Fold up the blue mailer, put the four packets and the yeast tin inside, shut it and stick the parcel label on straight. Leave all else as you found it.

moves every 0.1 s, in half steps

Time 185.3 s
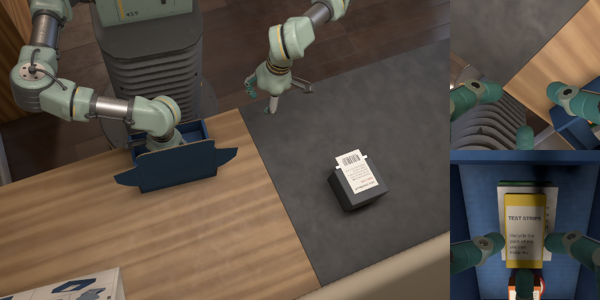C566 R480781364500600500523500597038t500470646i525515646m480511645e411712375 L546751394495600496512497401048t500531646i527484646m472484646e586704454

R493386505500496498500t500494500i506504500m490506501 L472460433487540506500t500494499i492504498m508505498
R478374523499476496500t500496500m492505501 L463458436487538506500t500499500i498501500m502501500
R459370542495454491500m495503501 L457458439487538506500t500493498i492504498m507504498
R443370558494434487500 L453458440487538506500t500503501i503498502m498498502
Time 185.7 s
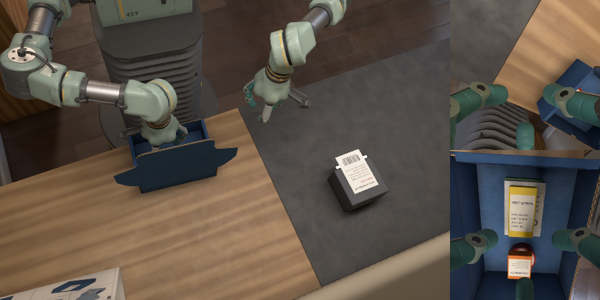C566 R478763366501600499515501599056t500463646i531518646m469517646e408701378 L542745382490599491489490401037t500527646i522487645m477487645e581702448

R431370564492424485500 L448458445487538506500t500503501i504498501
R426370559492418485500 L440460454485538506500
R422370549492416485500 L434462466485538506500m498499500
R413374523490416484500 L426464479483538503500
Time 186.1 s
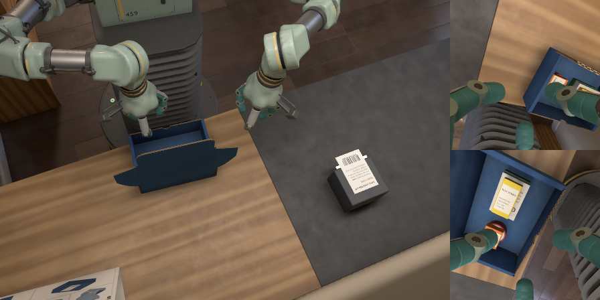C566 R468744374510599497475505597057t500463646i532519646m468518646e392691383 L533739375485598487470483406043t500530647i526485646m475485647e576699442

R410380496488416486500 L424468484483538503500
R415404463484414485500 L426468481485536504500
R425434436482414485500 L436470470487532504500
R448480405480414485500 L463472452491522503500
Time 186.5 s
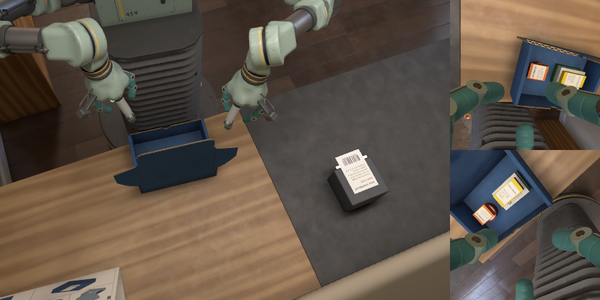C566 R456729371519598497438515577057t500463646i531519646m468518646e378686389 L523734371480596483454475415044t500530647i526485646m474485646e572698438

R472516382480420487500 L488476435
R496528366481434489500 L509478427
R514522356485452492500 L518484424498502500500
R527508363 L512500435
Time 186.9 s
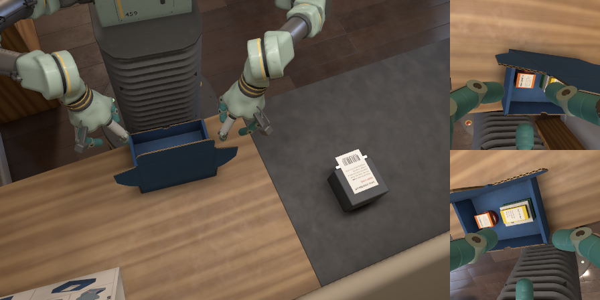C566 R453731353527596497416525548057t500463646i531519646m468518646e377691387 L521731361478596482449473418044t500530647i526485646m474485646e564696432

R535502376 L504520448
R538522413496494499500 L493534467
R538540453 L487540482
R527544482 L487532494
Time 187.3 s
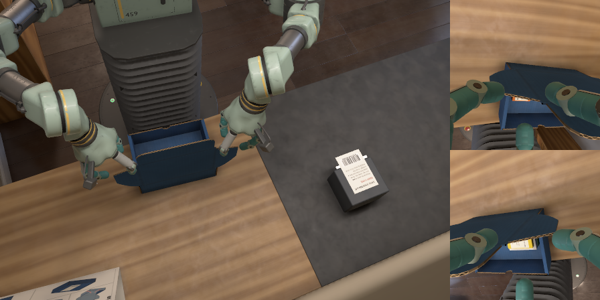C566 R459734336528596497413527542057t500463646i531519646m468518646e389694383 L522735354478596482449473418044t500530647i526485646m474485646e560698427

hold
hold
hold
R501498504
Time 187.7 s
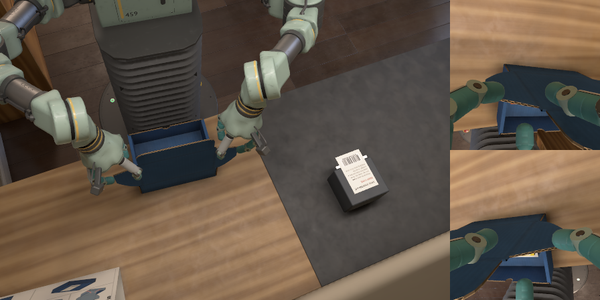C566 R460737336528596496413527542057t500463646i531519646m468518646e390696382 L520737353479596481449473418044t500530647i526485646m474485646e561699427

hold
hold
hold
R505526505498504500500t500504500i497498500m504498500 L496526501498496500500
R509552505498508500500 L492552499498492502500
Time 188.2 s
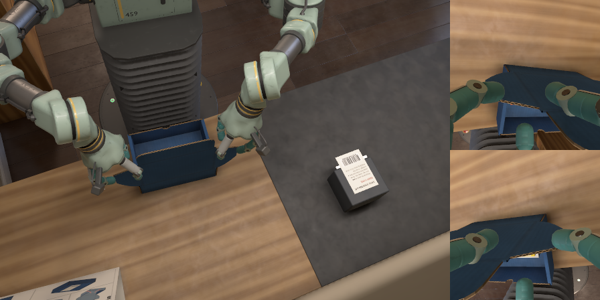C566 R461739336528596495414528542054t500465646i530518646m470517646e390696381 L520739353479596481450473418044t500530647i526485646m474485646e561699427

R511560506500516498500t500504500i497498500 L490560498500484502500
R512550504502522498500t500504500i497498500m504498500 L488548496501476504500
R512532504505528497500t500502500i498499500m502499500 L488532496503472505500
R511522506507534497500t500506499i492495498m508495498 L488522498503468507500
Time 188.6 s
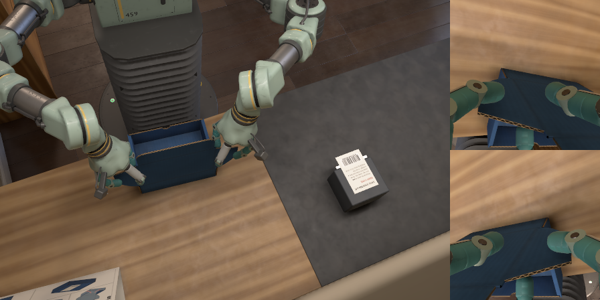C566 R463747336529596494419528552046t500469646i527516646m473515646e388701380 L519747352479596479460472413044t500530647i526485646m474485646e563705426

R509514505511544496500t500501500i499499500m501499500 L490516498507456509500
R508512503515556494500t500507498i493495498m508496498 L492512499510444514500
R506510503519566495500t500498500i502501501m497502501 L494508501514434516500
R501506506521572493500t500498501 L495506505516428517500
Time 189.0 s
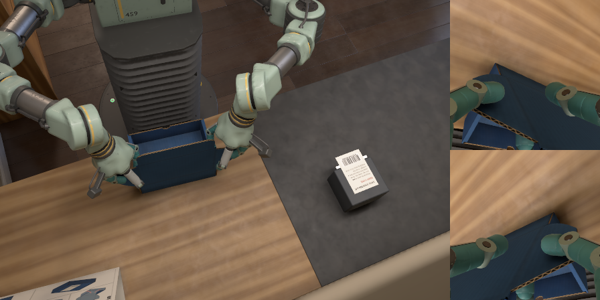C566 R464749336529595493437525574038t500473645i523513645m477513645e388702379 L518749352479595478487475404044t500530647i526485646m474485646e563707425

R496502510523574493500 L498502510515426519500
R494498513524574491500i502502501m497501501 L500500516515426519500
R491496517524574490500i501502501 L499496518513426522500
R493496517522572487500 L499496520512426524500i498499500
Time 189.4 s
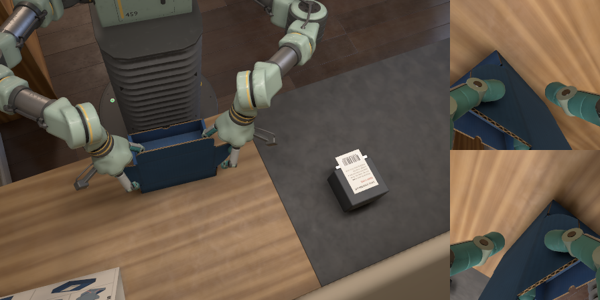C566 R463749338530595493470516594045t500470647i527513647m474517647e387704379 L518749353478595478525483405045t500530647i528487646m475482647e565709426

R493496519521572483500i500503501 L495496519510428526500m499504500
R495496521521572479500i499503500m499497500 L493496519508428530500i497498500
R499496522524570475500i498503500 L491494519507430533500i497497500m499505500
R501496522527568470500i498503500 L487494518506432539500
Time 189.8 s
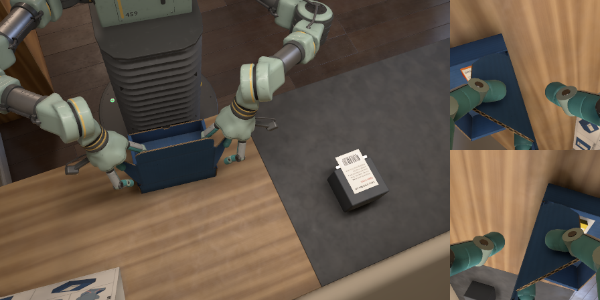C566 R463749340537592491507507600045t500470647i528514647m474517647e381706380 L517749356473592473559494420043t500530647i526487646m475484647e569713429

R505494521532562464500i498504500m499497500e459538502 L485494516507438546500i498496500m498505500
R509494522537554459500i497504500m498497500 L482494513508446554500
R517494519544536454500m498497500 L475494506511464560500i498495500m497504500
R528496516546518450500m498497500 L470496499512482567500
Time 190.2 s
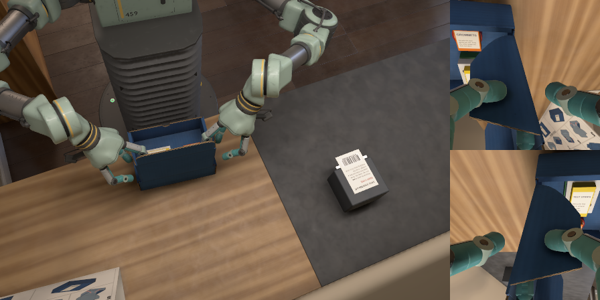C566 R464748343553585496531484594044t500470647i527514647m474514647e374713380 L514748357458585468577515438042t500530647i526487646m475487646e574721432

R537496512540500448500i497505500 L463496490506502566500i498494501m497502500
R541494508530488448500 L460496486498514562500
R545494509519482454500i496504499m500501500 L458494483492518551500i497495500m499499500
R543492509512482461500m501502500 L458492485490518539500m500497500
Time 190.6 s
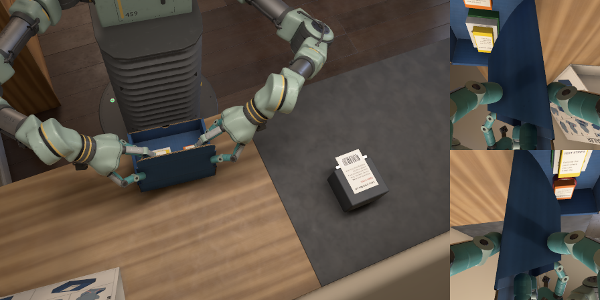C566 R471747345572568512520463591045t500470647i526517647m473513647e373724379 L507747355432568471565537434045t500530647i526482647m473488646e575733432

R535494509 L467492489492512525500m501497500
Li498500500m501498500
Ri498500500
Ri499499500 Li498501500
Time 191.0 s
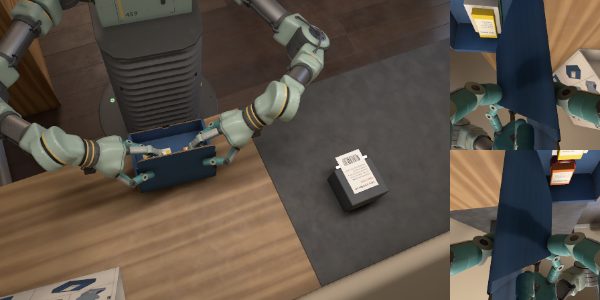C566 R474747345577562516513460590045t500470647i525518646m474515647e375728378 L504747354426561473559541431045t500530647i526482647m474485646e573737430

R502496502500500498500 Li498502500
Ri499498500
Li499502499
R499498504498498500500i500499500m504498500 L498500502498502500500i499502499m504502500
R501500506490494496500i501499500m511494500 L495500503490508498500m510506500
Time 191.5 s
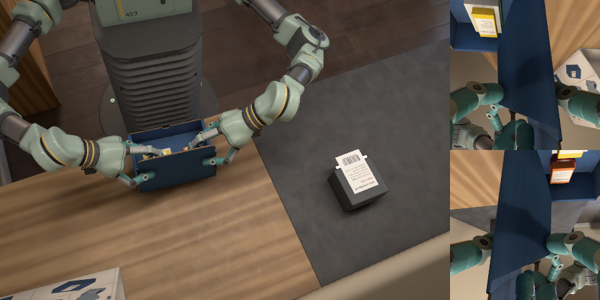C566 R475747345577561517513459590044t500470647i525516646m474514647e375728378 L504747354426561473559541430044t500531647i525484647m474486646e573737430

R503502507481486493500 L493502503481514495500i500502500m510506500
R503504509471482489500m511494500 L491502503471520493500m511506500
R505504509467478489500t500507498i493494498m506497497 L490504502467522493500t500494498i494505498m506503497
R505504509465478489500t500518494i479487491m516491489 L490504502465524493500t500493498i493505498m504502497
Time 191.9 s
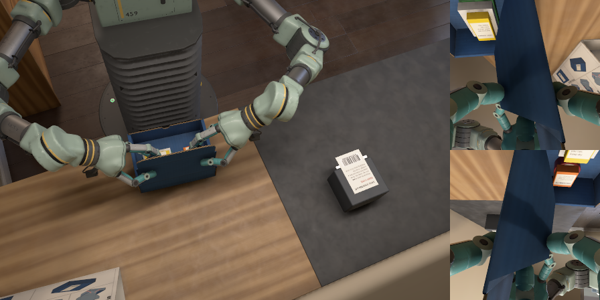C566 R475747346578560516504469595035t500470647i526516646m486508647e374730378 L503747354425560472554531422034t500530646i525484646m486492646e573738430

R505504509467480489500t500518493i479487490m515491488 L489504504467522493500t500493498i492506497m503501497
R503500509475484492500t500515494i483490492m512493492 L491502503475516494500t500495499i493505498m503501499
Rt500511496i488492494m510496495 L495500505484510496500t500495499i493505498m504502499
Rt500511496i486490493m514496493 L497498504t500495499i493505498m504503498
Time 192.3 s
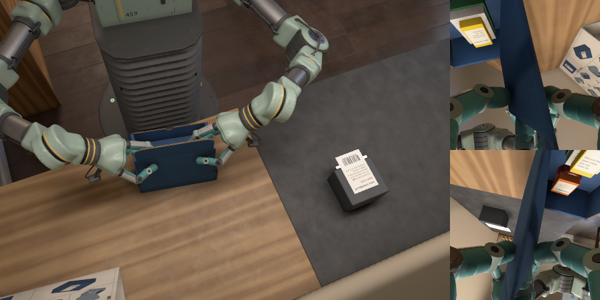C566 R476748347580559515494483598010t500483642i513510642m494501640e373731378 L501748354424558471547517413023t500523645i519488645m489494644e573740431

Rt500513494i483488490m518494489 Lt500494498i493505497m505503497
Rt500516491i479486485m521492484 Lt500493498i493505497m505503498
Rt500518490i476484482m524491480 Lt500492498i493506497m505503498
Rt500521487i475482478m526489476 Li493506497m506503498
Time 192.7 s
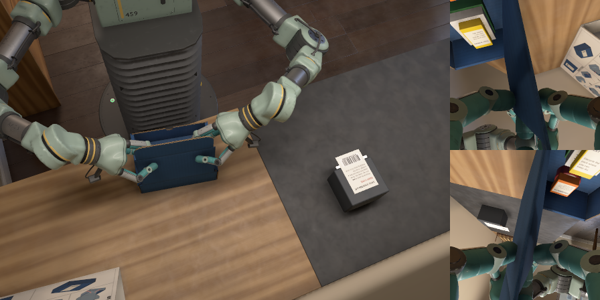C566 R475748347579559515493484598007t500485643i510510642m495501640e373731378 L501748354424559471546516413014t500519644i515490644m492496642e573740431

Ri477481479m526489476 Lt500492497i492506496m509504495
Rt500523486i476478478m528488475 Lt500491497i491507495m511504494
Rt500520489i478479481m526489478 Lt500491496i490507495m512504493
Ri477479480m526488477 Lt500490496i489508494m513505493
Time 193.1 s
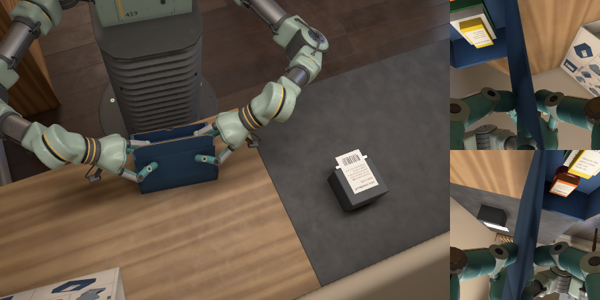C566 R476748347579559515493484598005t500486642i509511642m496501640e374731378 L501748354424559471546516413010t500517644i513491644m494498642e573740431

Rt500521487i476477477m527487474 Lt500490496i487509493m514505492
R500496500500502498500t500517490i481482484m522490481 L499496504502498500500t500492497i490507495m511504494
R498492500510508502500t500506497i493494496m508496495 L502492502512494504500t500498499i497502498m503501498
R496488497521514507500t500499500i500501500m499500500 L504488503523486506500t500501500i501499500m499499500
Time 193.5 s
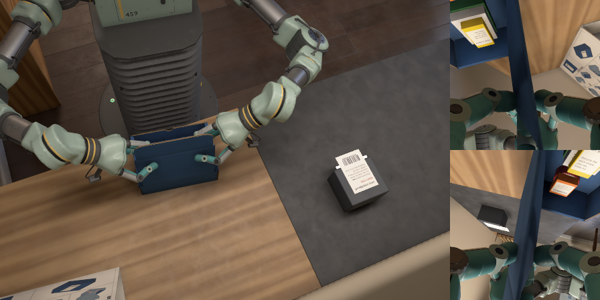C566 R476748347579559515494483598006t500486643i510511643m496501641e374731378 L501748354425559471547517413010t500517645i513491644m494498643e573740431

R495484495533520511500t500498500i502501500m498501500 L506484501533480507500t500502500i502499500m498499500
R495484495536522514500t500498500i503501500m497501500 L508484499538478506500t500503500i503499500m496498500
R496486497529518511500t500497500i503501500m497502500 L508484499528484504500t500503499i503499500m495498500
R494488499t500487501i513504502m481511503 L508488501518490503500t500512500i511495500m484490502
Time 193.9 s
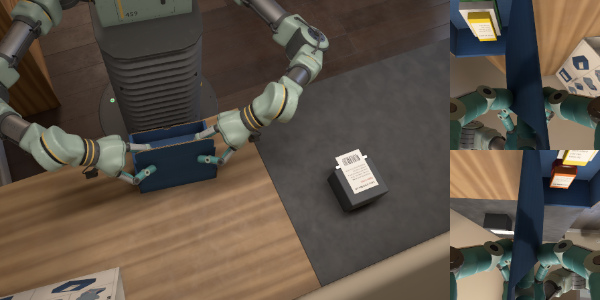C566 R475746346578561517505467594014t500481644i514514644m494503641e375728378 L502746354425561474554533422019t500522645i518488645m491497642e572737429

R476482496t500483501i516505502m476514504 L523484510t500514501i513494501m484489504
R455472491t500483501i517504502m482511504 L544474517t500514501i513494501m486490503
R429458485t500493501i514503501 L569458525t500507501i510495501m492494502
R414446483t500502501i510501501 L587446530t500498501
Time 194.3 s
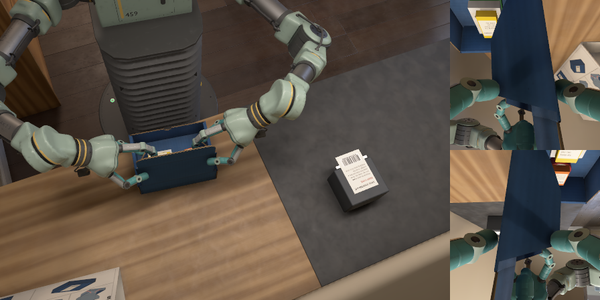C566 R470743344577561517508464593054t500463646i532518646m473515646e373726379 L507743355425562475555536425052t500537646i532482646m475486646e574734431

R406436481t500505501i501500501 L592436532i501499501m497498501
R410430482i495498501m500500501 L588430532i495502500
R417430485i492498500 L578430532t500498500i494503500
R431434489 L566434528
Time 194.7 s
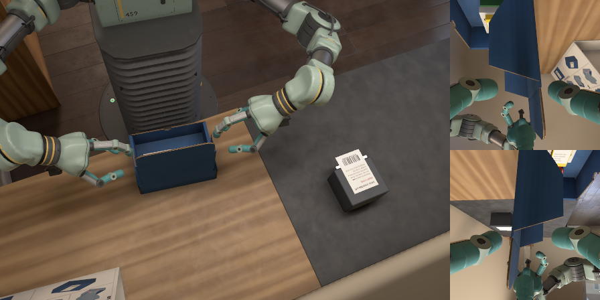C566 R456734341577561517508464593051t500468647i531517647m472516647e367721381 L521734359425561474555536425051t500533647i531482647m472484647e579728437

R450452494 L545452521
hold
Ri499499500
hold
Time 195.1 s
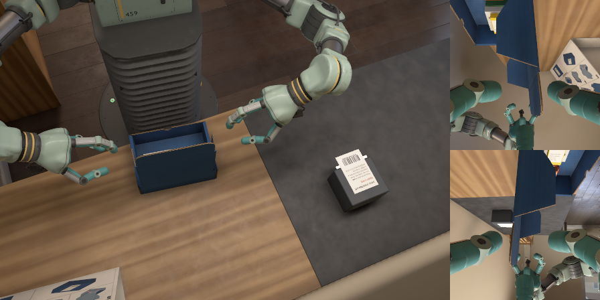C566 R450728340577561517508464593048t500468647i528517647m473516647e365718383 L526728362425561474555536425049t500532647i528483646m472484647e580724439

hold
hold
R507482505483494505500 L503526496
R515466508464486511500 L508556489502502498500
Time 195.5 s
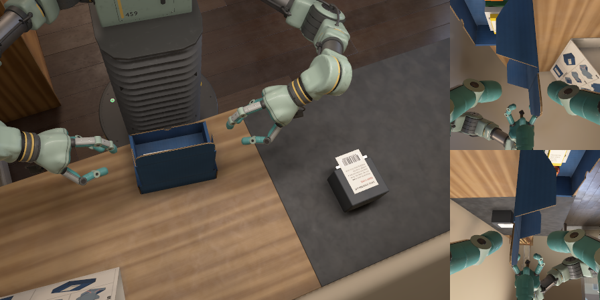C566 R450728340576562516507467594048t500468647i528516647m473516647e365718383 L526729361425562474555536425049t500532647i528484646m472484647e580724439

R527448510443478517500 L516594478503502496500
R535438511430472522500 L520618473505504497500
R540434514423468525500 L521634469505504495500
R542432515419466526500 L521640469505504495500
